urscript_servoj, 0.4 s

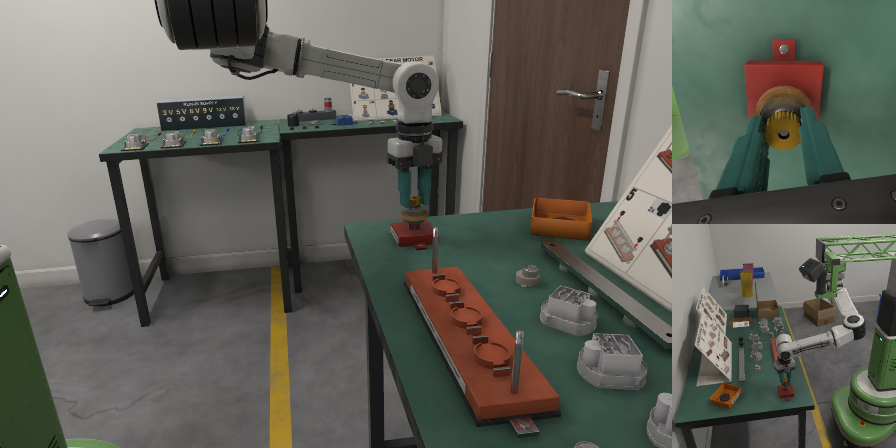R joints -96 82 105 98 -80 -76 74, 640 319 85, 0 0 -100, 98 21 0, 29. Torso joints 453. Base. Camera 408 -632 411, 7 93 -36, 99 -9 -4
servoj([-1.6836, 1.4370, 1.8375, 1.7129, -1.3969, -1.3271, 1.2908])
rq_move(176)
set_torso([0.453])
set_base([0.000, 0.000, 0.0000])

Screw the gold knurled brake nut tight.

servoj([-1.6670, 1.4857, 1.8882, 1.7100, -1.4391, -1.2701, 2.2016])
rq_move(254)
set_base([0.000, 0.000, -0.0002])
